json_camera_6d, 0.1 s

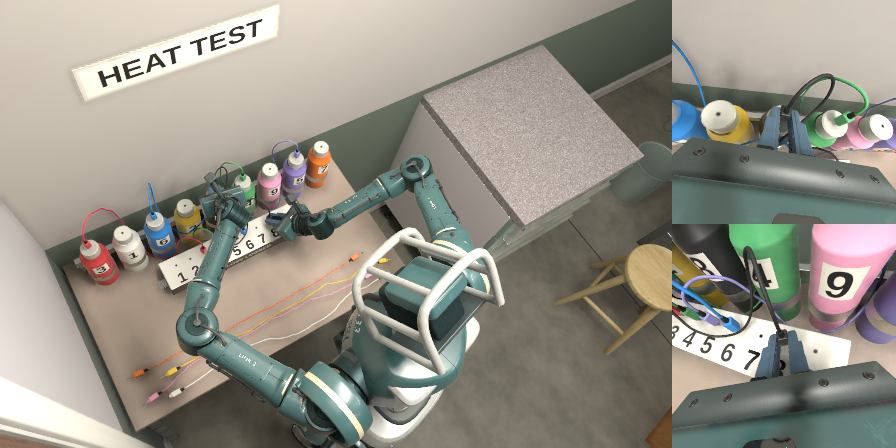R -195 -14 1629, -74 -9 67, 50 -74 45, 13. L -332 -91 1481, -40 -34 85, 90 -31 30, 13. Base. Camera 1545, 15 -44 -89
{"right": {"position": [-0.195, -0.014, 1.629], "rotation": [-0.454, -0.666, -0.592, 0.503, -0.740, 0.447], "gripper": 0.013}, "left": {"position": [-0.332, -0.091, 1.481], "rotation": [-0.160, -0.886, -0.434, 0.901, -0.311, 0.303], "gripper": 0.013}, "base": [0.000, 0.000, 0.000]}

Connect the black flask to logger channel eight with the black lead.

{"right": {"position": [-0.199, -0.001, 1.658], "rotation": [-0.487, -0.671, -0.558, 0.502, -0.739, 0.450], "gripper": 0.000}, "left": {"position": [-0.338, -0.077, 1.513], "rotation": [-0.186, -0.903, -0.387, 0.902, -0.313, 0.298], "gripper": 0.000}, "base": [0.000, 0.000, 0.000]}
